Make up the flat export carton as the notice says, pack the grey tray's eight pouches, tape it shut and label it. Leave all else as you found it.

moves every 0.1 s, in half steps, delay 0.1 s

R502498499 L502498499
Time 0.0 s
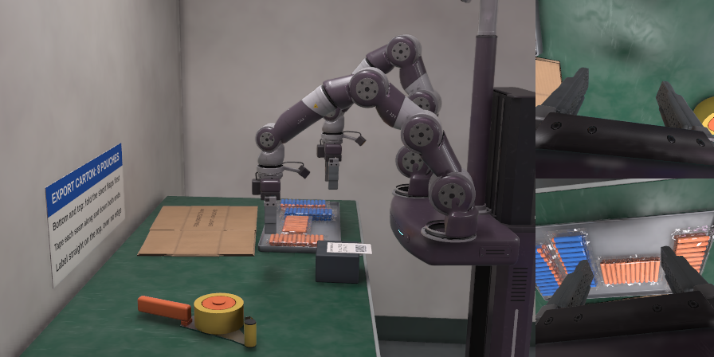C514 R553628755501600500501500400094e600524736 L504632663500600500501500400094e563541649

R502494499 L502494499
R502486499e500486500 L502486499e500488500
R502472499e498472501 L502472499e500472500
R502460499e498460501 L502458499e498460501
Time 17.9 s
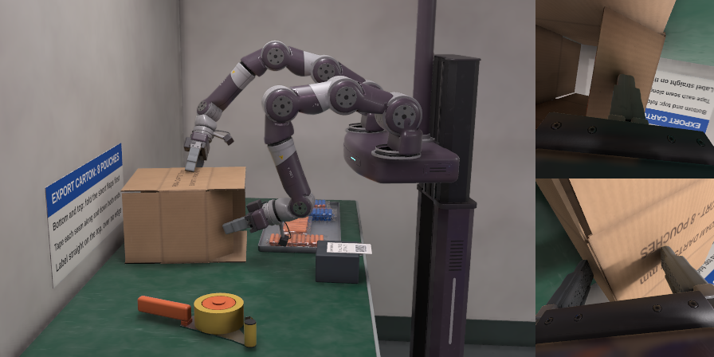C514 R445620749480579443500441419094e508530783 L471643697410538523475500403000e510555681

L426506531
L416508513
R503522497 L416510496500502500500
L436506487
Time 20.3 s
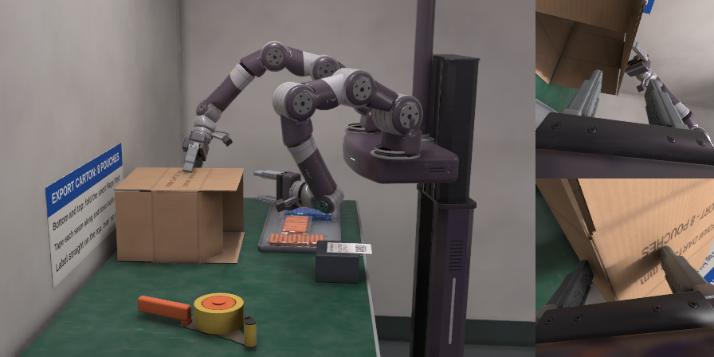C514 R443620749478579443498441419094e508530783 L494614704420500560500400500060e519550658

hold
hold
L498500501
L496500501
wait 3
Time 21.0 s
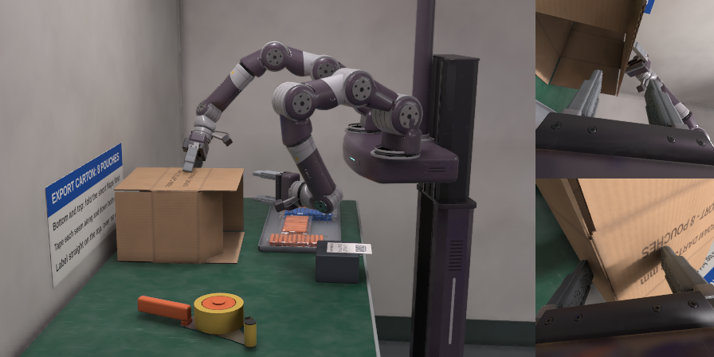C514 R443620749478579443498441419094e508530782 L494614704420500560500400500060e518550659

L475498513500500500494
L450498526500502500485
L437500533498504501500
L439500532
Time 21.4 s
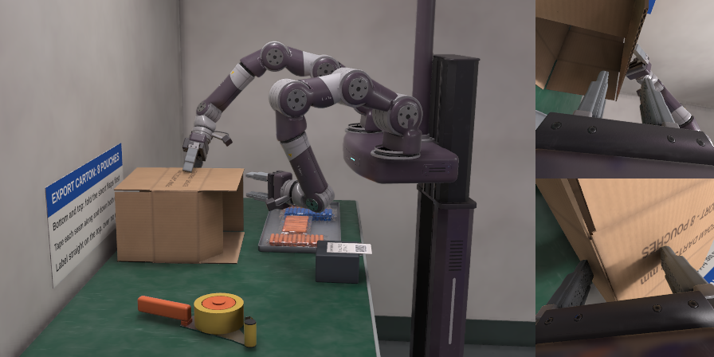C514 R443620749478579443498441419094e508530783 L489614706421500561500400500045e516549664

L445500530500502500500
L453498528
L460500525
L468500522
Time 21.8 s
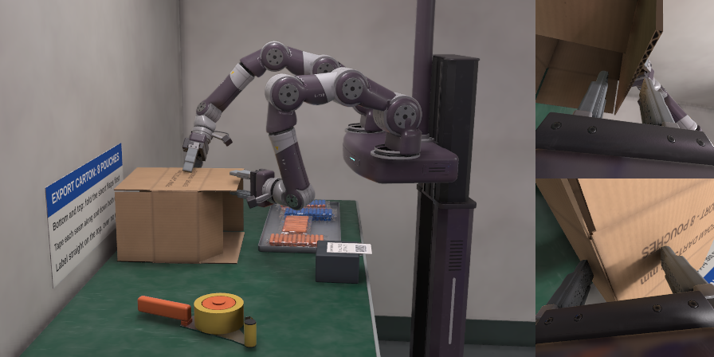C514 R443620749478579443498441419094e508530782 L476614713422500563500400500045e513547674

L481500513
hold
hold
L502500499500500500460
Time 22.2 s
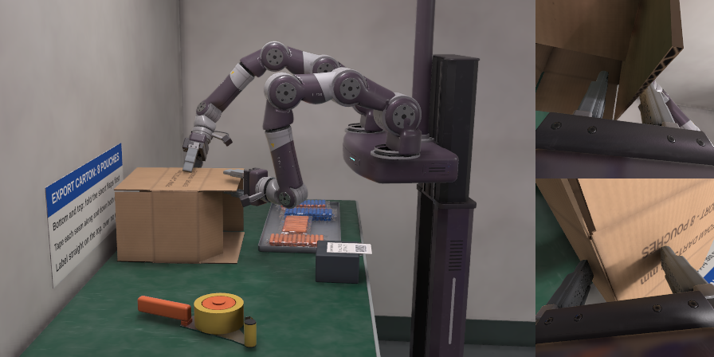C514 R443620749478579442498441419094e508530782 L473614716422500563500400500045e512546678

L500500500500500500460
L500500500500500500469
hold
hold
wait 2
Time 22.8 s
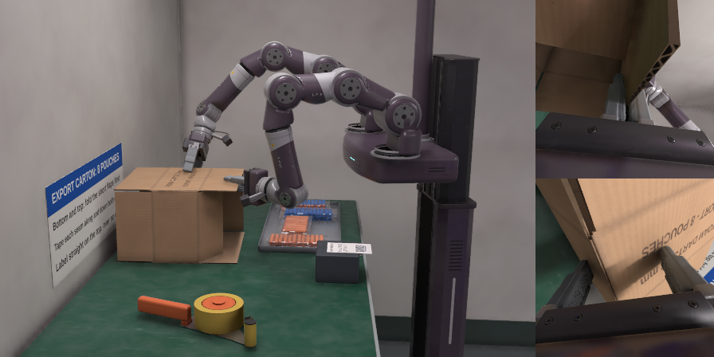C514 R443620749478579442498441419094e508530782 L473614716422499563501400500007e512546678

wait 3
R506502506
R507480519
R506456540
R504436558
R507432572503498501500
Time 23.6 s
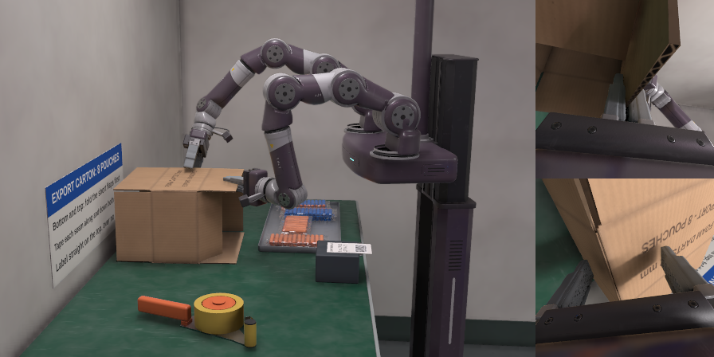C514 R444617753479580443499442419094e510526784 L472614716422499563501400500007e512546678

R507432580503498501500 L502494499
R513434584506500506500 L502472499
R523438587512502510500 L502444499
R537444587519504519500 L504428499
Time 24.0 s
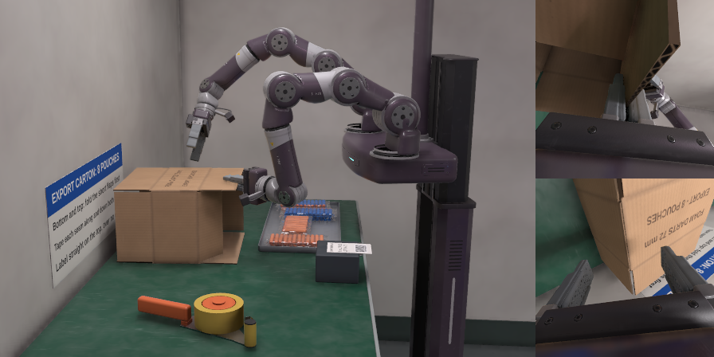C514 R445603768477580445501444417094e515518792 L472612716422501562499400500007e513544678

R547448585526504525500 L504424499
R551450584529506528500 L502426499
R551450584532506529500 L506428500
R551450584532506529500 L528434501
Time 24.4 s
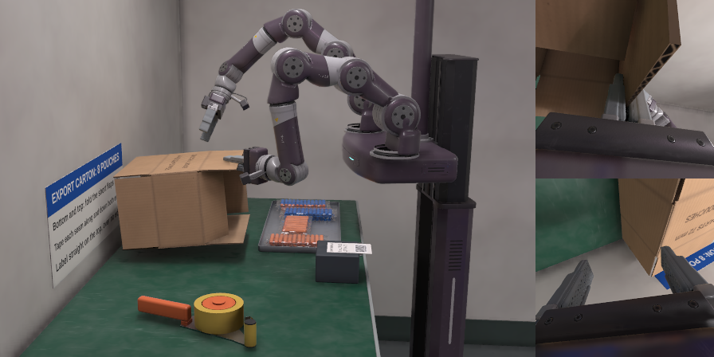C514 R453592786462583459506458410094e530503796 L473597716422501562499400501007e518528679

R554448585531506527500 L554444504
R554448585531506527500 L580466505
R554448585532506529500 L589484506
R553448583532506529500 L561496506
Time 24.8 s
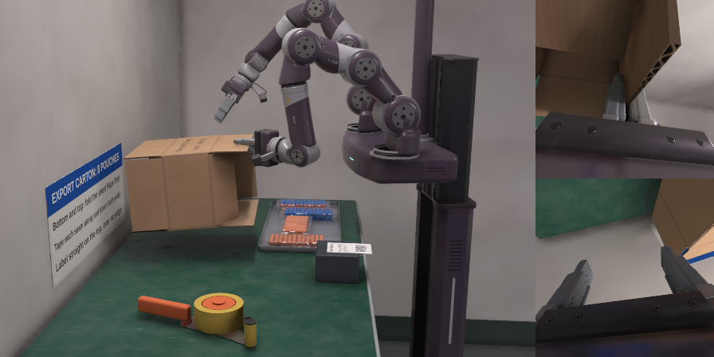C514 R464582803444580478509480402094e547492796 L483586716422501562499400501007e525518679

R549452578528506526500 L524500502
R533470550519504517500
R514488521
hold
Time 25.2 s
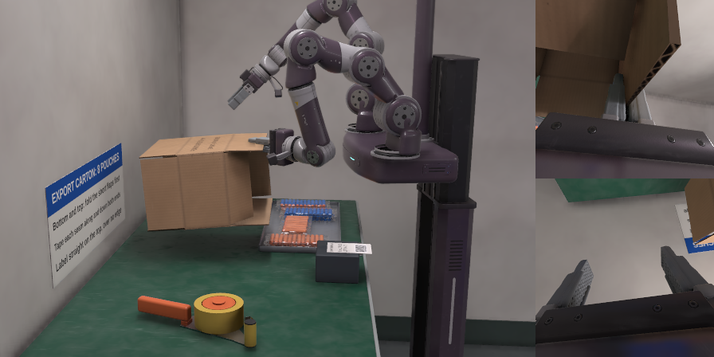C514 R472573817430571493507498400094e560489794 L491586717422501563499400500007e525519678

hold
hold
hold
R504498501 L506496500
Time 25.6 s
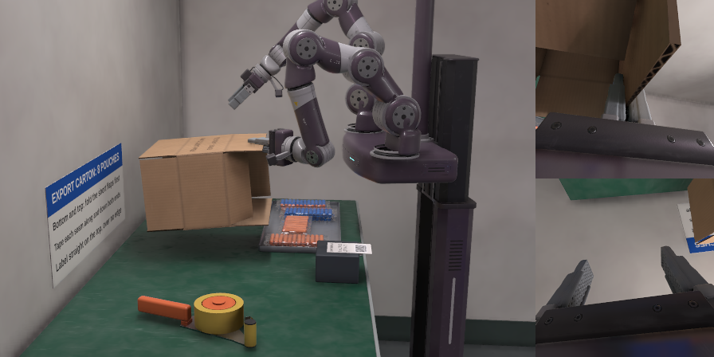C514 R473573818429571495507500400094e561489794 L490586717422501562499400500007e525519678

R505498502 L506496500
hold
hold
L502498499501500504500
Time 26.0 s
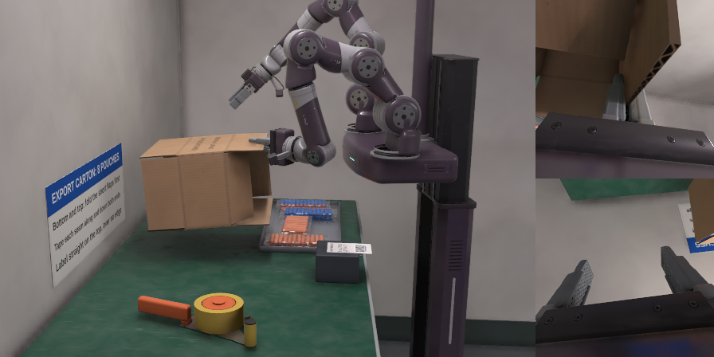C514 R473573818429571495507500400094e561489794 L491586717422501562499400500007e525519679

hold
R502494499 L502494499
R502484499e500486500 L502482499e506482498
R504468499e500470500 L504466499e504466499
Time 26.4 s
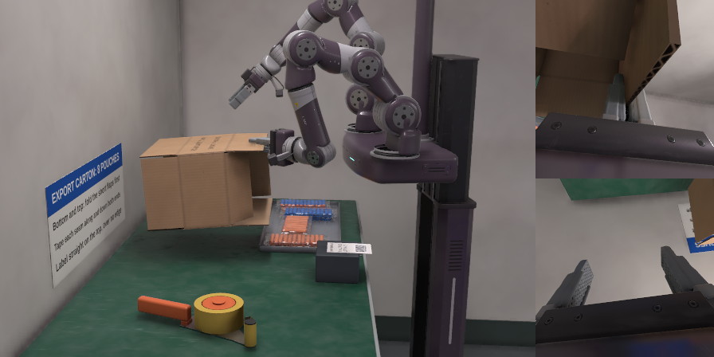C514 R473573818429571495507500400094e561489794 L491586717422500562500400500007e525519679

R504454499e500458500 L504454499e504454499
R502446499e502454499 L502448499e504448501
R502448499e502456499 L502448499e502448499
R502454499e500458500 L502454499e497454499
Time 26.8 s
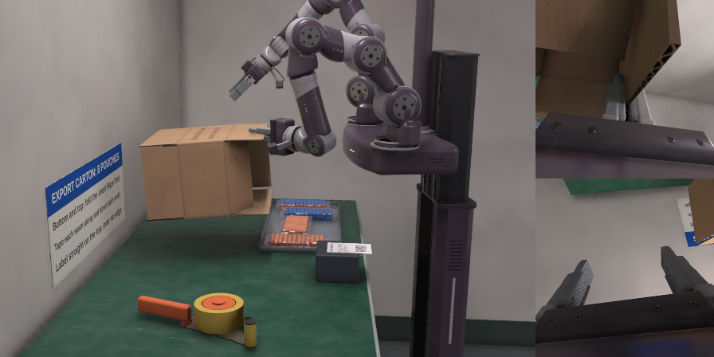C514 R473564818429571495507500400094e562481794 L491578717422500562500400500007e527510679

R502458499e498458501 L502458499e496460499
R502456499e498458501 L502456499e497458499
R502456499e500458500 L502454499e497456499
R504456499e500458500 L502456499e497458499
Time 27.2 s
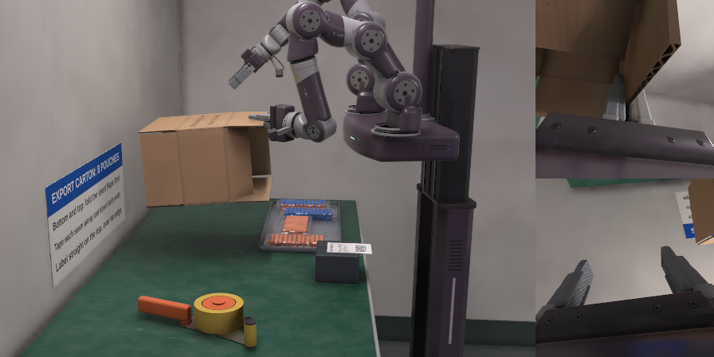C514 R473555818429571495507500400094e562472794 L491569717422500562500400500007e527501679

R504456499e500458500 L502456499e497458499
R502460499e496460501 L502460499e495462498
R502472499e493466505 L504470499e489474498
Le489492498
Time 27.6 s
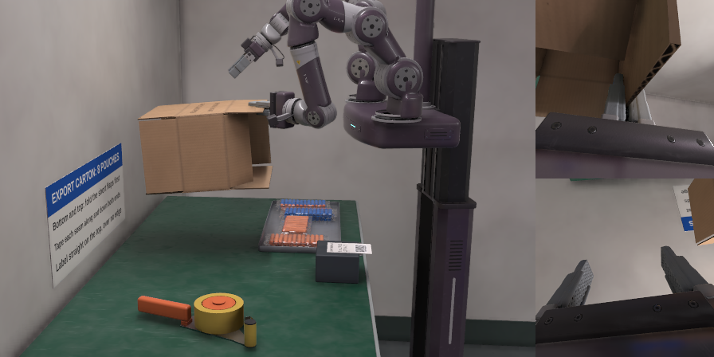C514 R473547818429571495507500400094e562463794 L491560717422500563500400500007e527492679

R502496499 L502496499
hold
hold
hold
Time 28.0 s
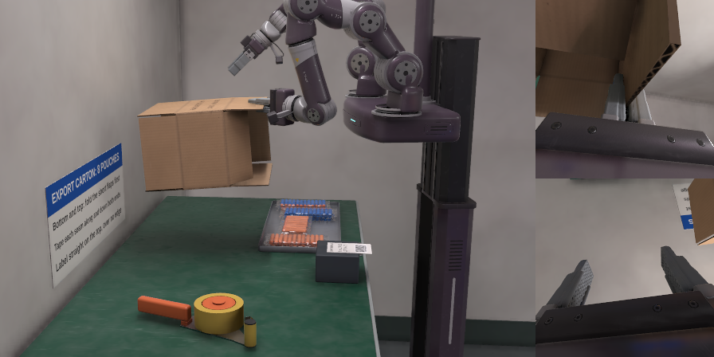C514 R473545818429571495507500400094e561461794 L491559717422500562500400500007e525492678

hold
B500505497
B501514493
B502524489
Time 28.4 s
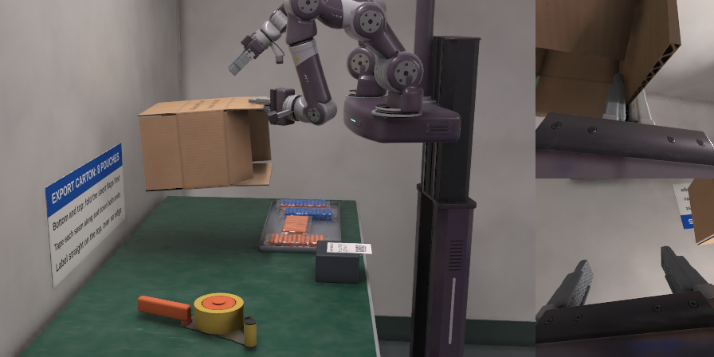C514 R473545818429571495507500400094e561461794 L491558717422500563500400500007e525491678

B503532485
B503540480
B504548476
B505555473
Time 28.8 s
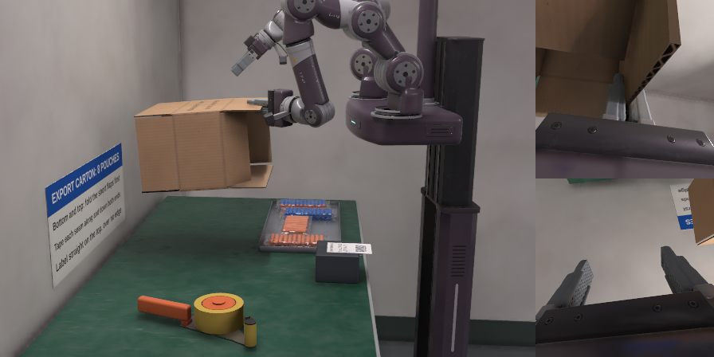C514 R477545811429571498502500400094e563461782 L490558709425500566500400500007e523492668

B505561470
B506566468
B506569466
B507571465
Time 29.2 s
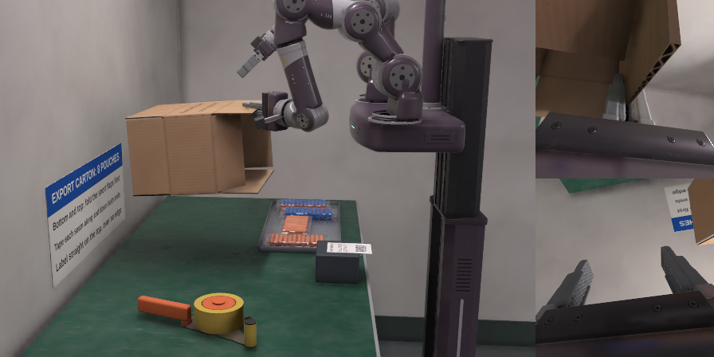C514 R483545796429571504494500400094e567461761 L487558694431500572500400500007e516492650

B507572464
B507573464
B507571465
B507568466
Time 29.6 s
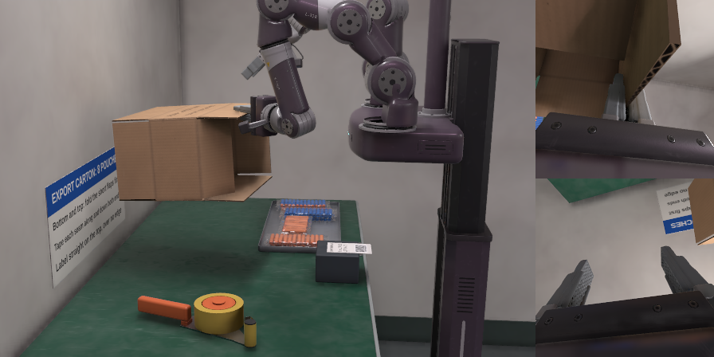C514 R488545778430571511484500401094e568461734 L482558675438500579500400500007e506491630

B506564468
B505560470
B505554474
B504547477
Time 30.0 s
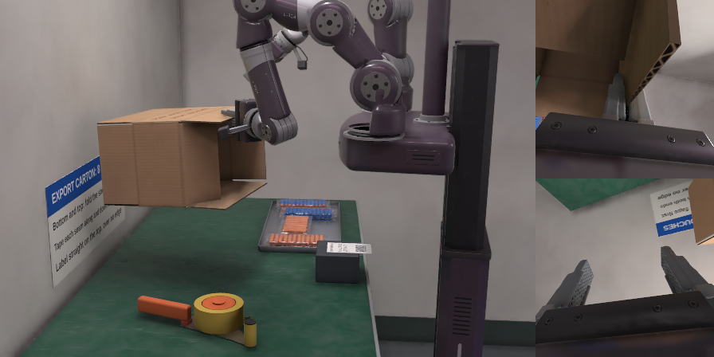C514 R491545762431571517475500403094e567461710 L476559660445500584500400500007e496491612

B503539481
B502530485
B502521489
B501512494
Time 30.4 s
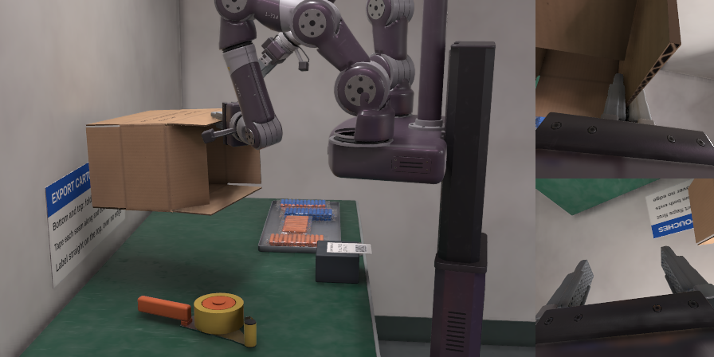C514 R492545749433571522469500405094e565461695 L470559649451500587500400500007e488491601

hold
hold
hold
hold
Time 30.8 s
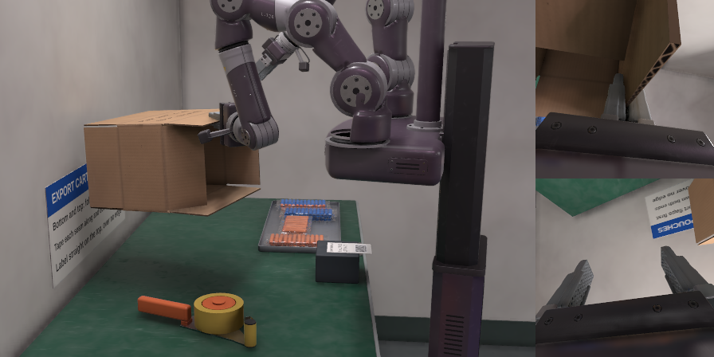C514 R492545748433571523468500405094e564461692 L470558648452500588500400500007e487491599

hold
hold
L483478511494500481500
L466460525483498461500e592386494
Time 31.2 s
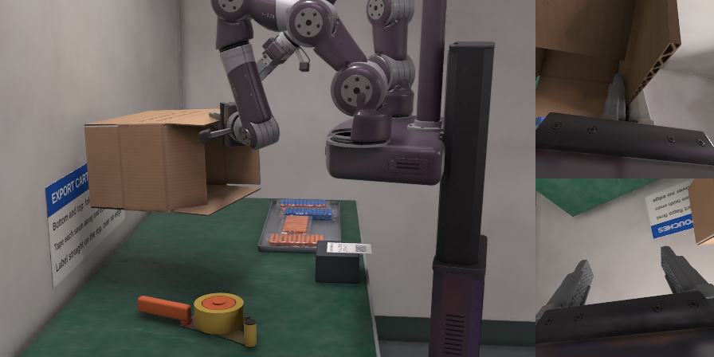C514 R492545748433571523468500405094e564461692 L470558648452500588500400500007e487491599

L459454532478498452500e617376491
L458460531480496451500
L453472529481496452500
L449488527480496451500
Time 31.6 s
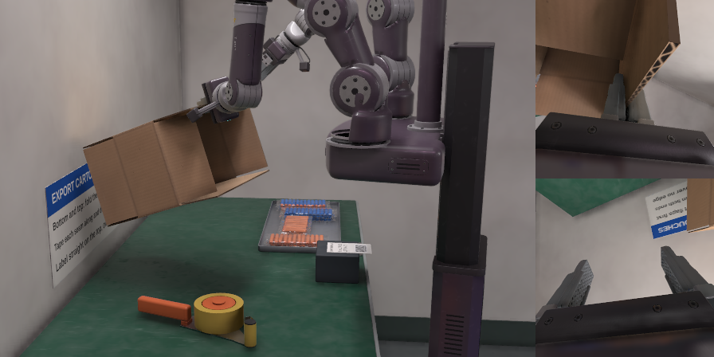C514 R493545748433571523468500405094e564461692 L462551654456527586468406513007e506470598

L448500529480496451500
L448506529480496451500
L451510529481494452500
L455512525482494457500
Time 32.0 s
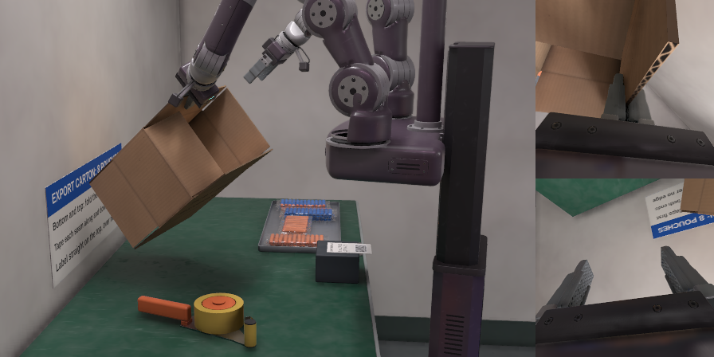C514 R492545748433571523468500405094e564461692 L451551661470553579436427525007e509467599

Re498496504 L472506514489496473500
Re494490508 Le487506506
L502496496
Re494492508 L504498496e499504499
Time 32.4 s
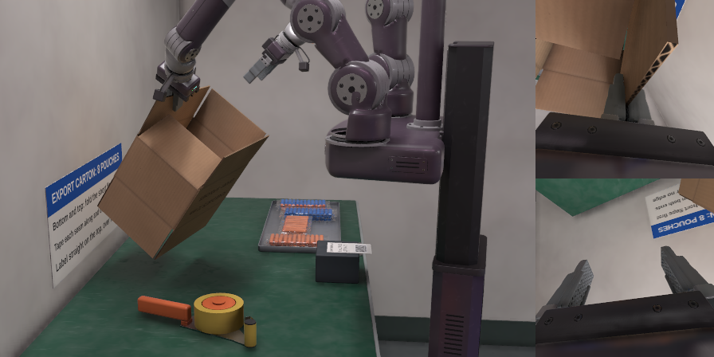C514 R492545748433571523468500405094e564460692 L444553665480566573422445529007e504469602

hold
hold
R499506490500500497500 L497502503497500494500
R488528460499500490500 L483518511493498477500
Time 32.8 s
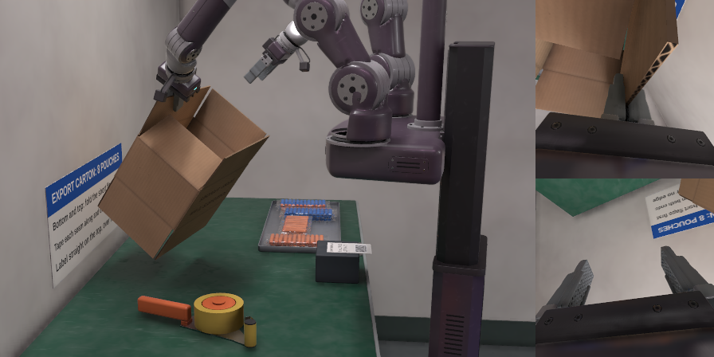C514 R493545748433571523468500405094e563459693 L445553665480566573422445529007e504470602

R476552430498500483500e469500493 L468538521485496460500e471526513
R469564415500500479500e458504490 L459562524481496452500e425584536
R469568415500500476500e452510489 L461578522481496452500e419606539
R471568415498502477500e447516486 L472586514485496460500e430606534
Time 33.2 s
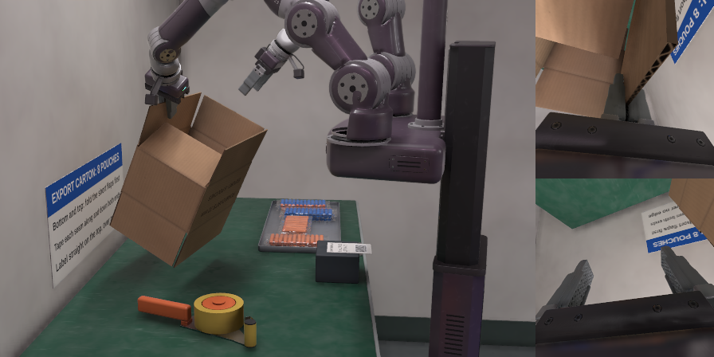C514 R488554737441577523468503405094e558459692 L439560669497576565411468532007e494480607

R477560418497502479500e445518488 L485574511490496474500e451584523
R489542437496500484500e457514488 L498550504496498487500e471554513
R495522462499500490500e471510494 L503528500e487528506
R497514473498500491500e478508496 L503516497e490516504
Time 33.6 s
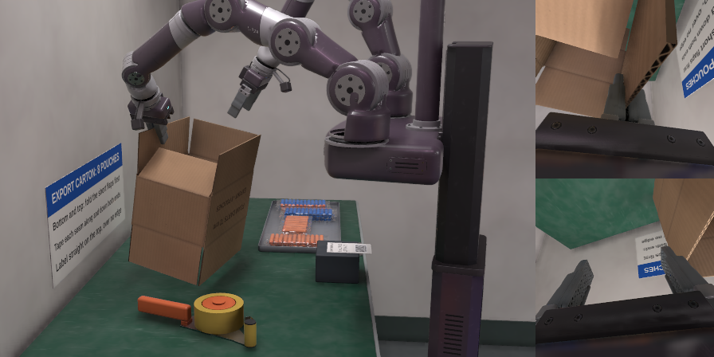C514 R483567721454586522467507406094e548462689 L435577671513580559406491533007e483497613

R497514473495500491500 L503514500e493514504
R494516470495500491500 L501518499e494516503
R493514471498500491500 L500516500e493514504
R492516464495500486500e492508494 L503524497499500496500e490518504
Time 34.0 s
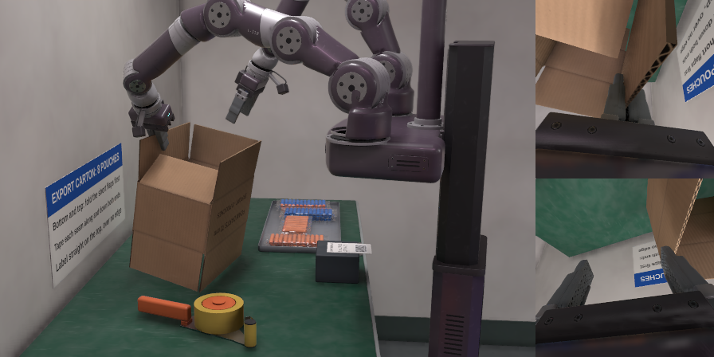C514 R482569716459589521467507406094e544463688 L435580672512580559406491533007e482499613

R490512447491502478500e471514486 L501528499
R489514434484502471500 L503534497499500496500
R488510433483502467500 L500530497499498493500
R489510432479500465500 L497524500498498489500
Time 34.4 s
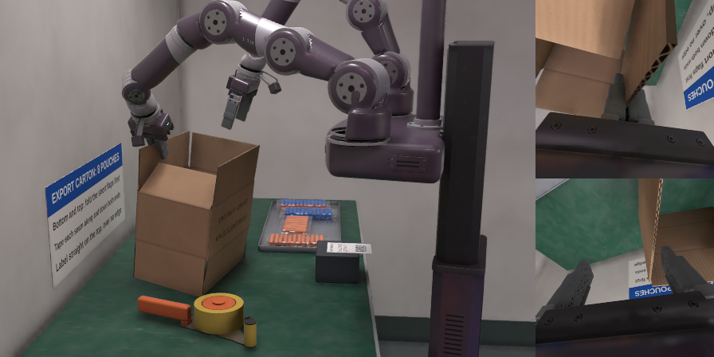C514 R479572707473595516467507406094e539465685 L434586672514580558406492533007e480503614

R489508432478500464500 L496518501496498484500
R491504449480500472500 L499512501496500484500
R497500476
R503498494497500497500
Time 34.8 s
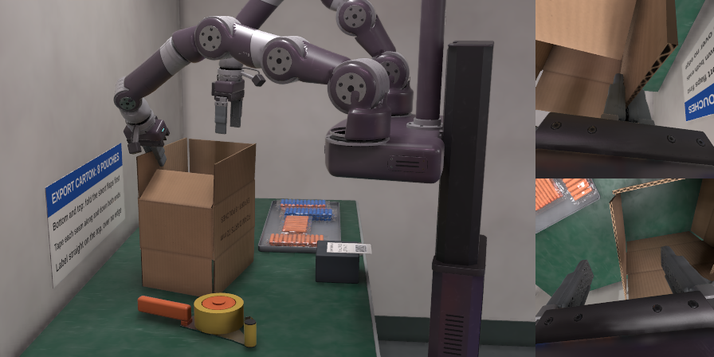C514 R477574694497600502468501405094e530471683 L433591672521581555405502533007e477512615

R506498500
hold
R501500501500500500478
R499526501
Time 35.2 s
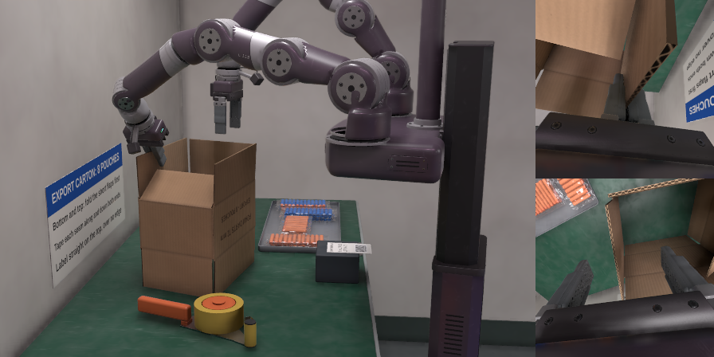C514 R477574693498600501468500405094e529471683 L433591672521581555406502533007e477512615

R497570503500500500476
R493582493
R490560474
R485530457
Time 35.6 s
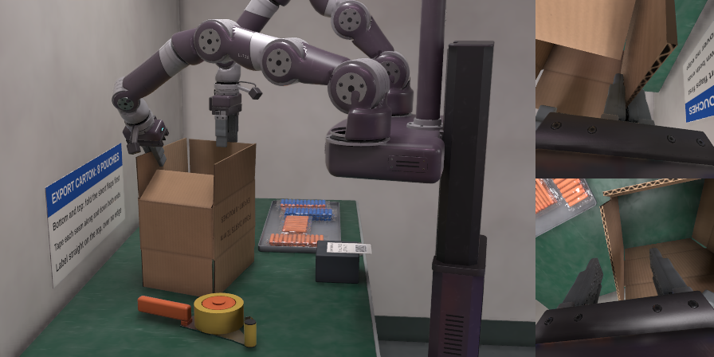C514 R476586693499600501468500405066e523477684 L433591672521581555406503533007e477512615

R484514444
R483510440
R483512440499500501500
R483518443 L501496499
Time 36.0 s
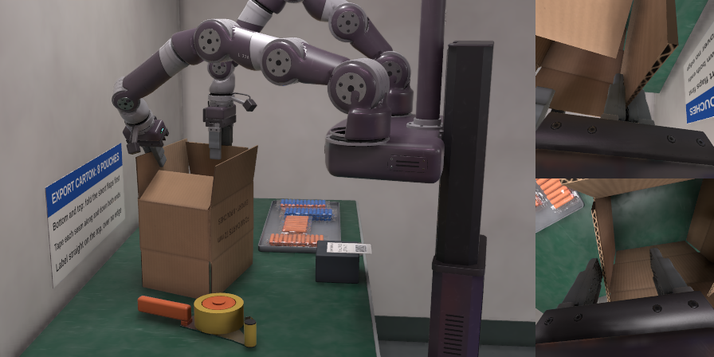C514 R472590683499600502468501405067e519481678 L433591672522581555406503533007e477512615

R484524447 L500496497
R484536450 L500496497
R485550454 L499496499503496503500
R486560461 L500498500
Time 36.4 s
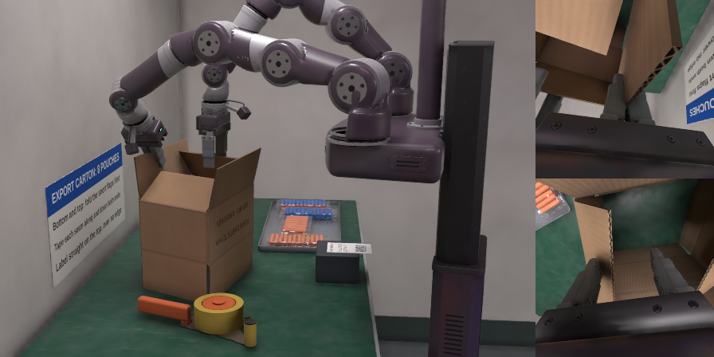C514 R469594673499600503467503406068e516484672 L433591670523580555406504534009e476513614

R486572467491498502507 L500498506
R488582475 L504498510
R491592484486494502500 L505500512504496502520
R493578495 L505502512501494501500
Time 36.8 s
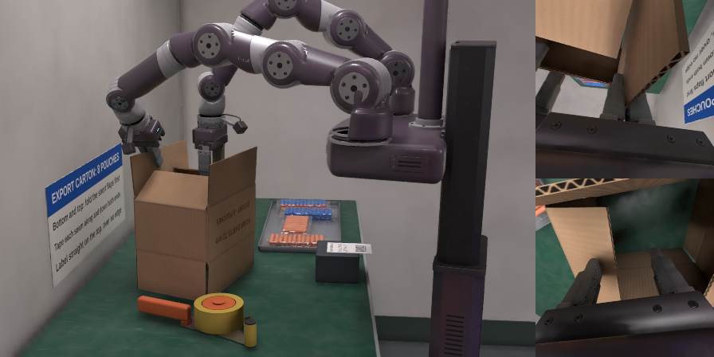C514 R467602667500600507466506406067e511492668 L432590668523581554406503534009e476515613

hold
R504506502
L506494497503498500503
R506500500 L502474490
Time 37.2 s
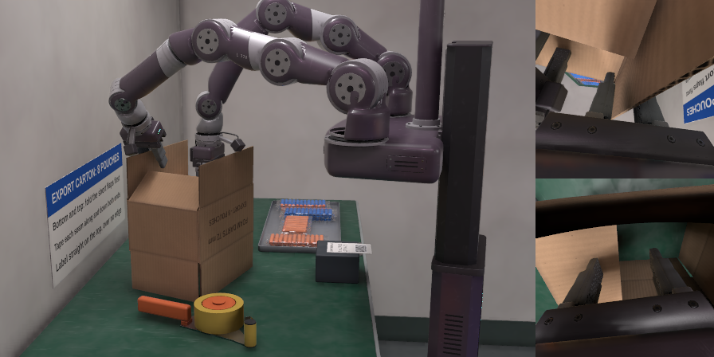C514 R466612666499600501468501405066e508498668 L432591670521581555405503533029e477512614

L495442483500500500500
L493414474
L497406467500500500482
L514432450506500500500
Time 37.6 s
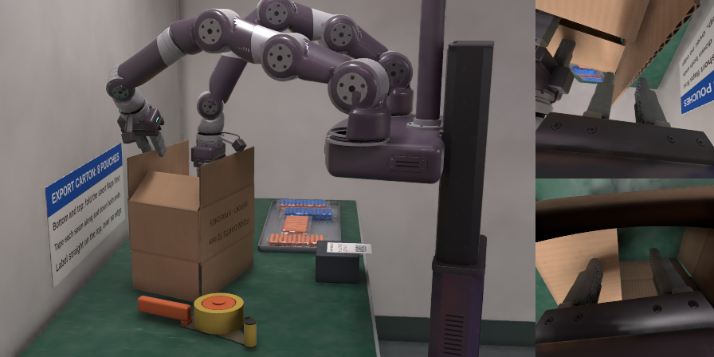C514 R466612666499600501468501405066e508498668 L431581666521580556405502532032e478506611

L533472429510500499470
L540516423511500498500
L537546428511500498500
L529572446
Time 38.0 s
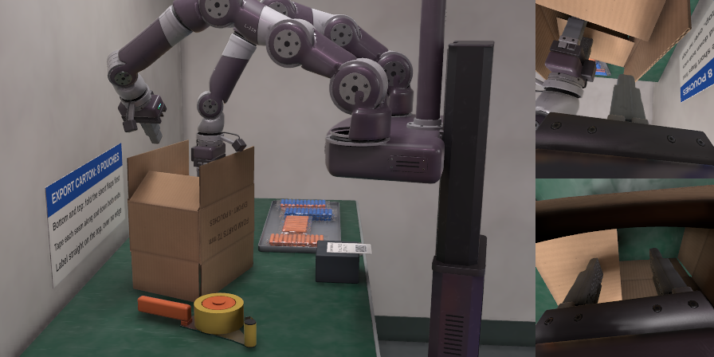C514 R466612666499600501468500405066e508498668 L436574653520577561405500532000e481494602

L519590464
L514592482500502500500
L512582495
L511570506
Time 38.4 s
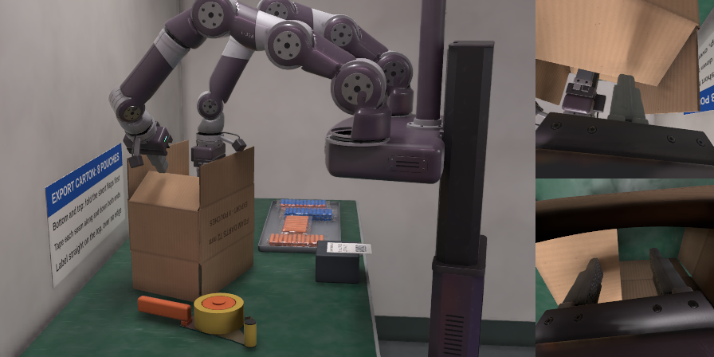C514 R466612666499600501468501405066e508498668 L440591645522574563405500532000e476501598

L509560513
L508554515
R501500501499500501503 L507554510
R501500499 L505542506
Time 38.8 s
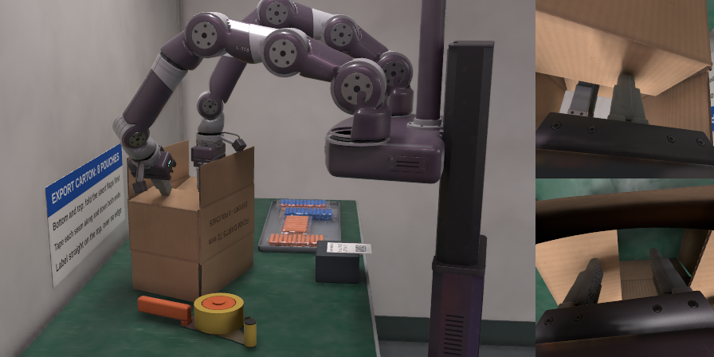C514 R466612666499600501468501405066e508498668 L441604646522574563405500532000e473510600

R499500493500500500515
R499500487 L501504501
R496500484499500501511
R498500486
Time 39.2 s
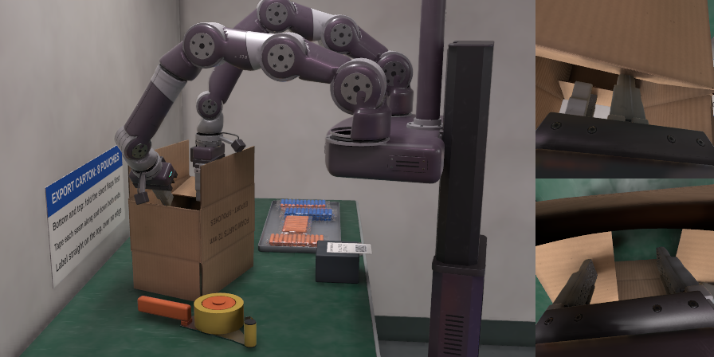C514 R466612665499600501468501405083e507498667 L441610647522574563405500532000e472514601

R499500493 L501498499
L499470499
L494426500
L490392501
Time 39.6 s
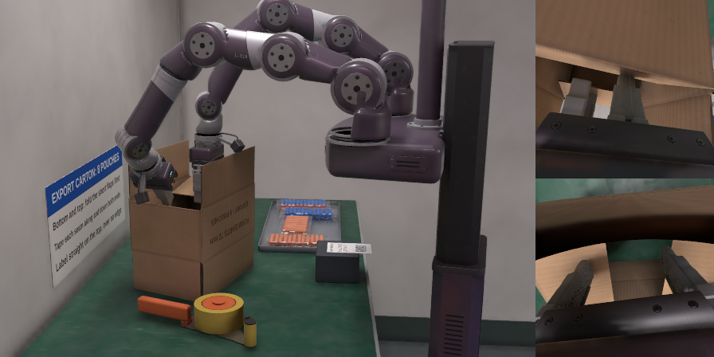C514 R465612663499600501468501405094e507499666 L441608647521574563405500532000e473513600

R501500499 L490380501
L490380501
L490382501
L493410501
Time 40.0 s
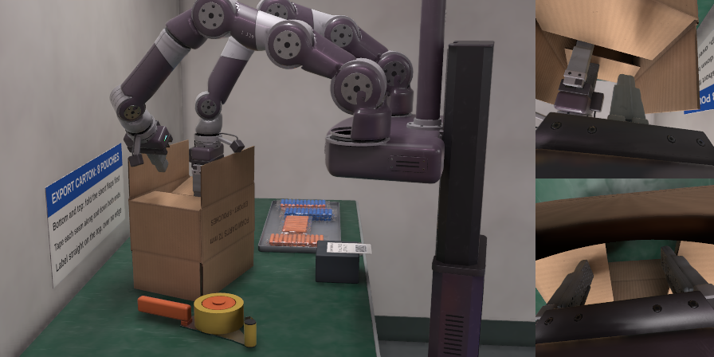C514 R465612663499600501468500405094e507499666 L439585647521575563405499532000e478498599

L497454500
hold
hold
hold
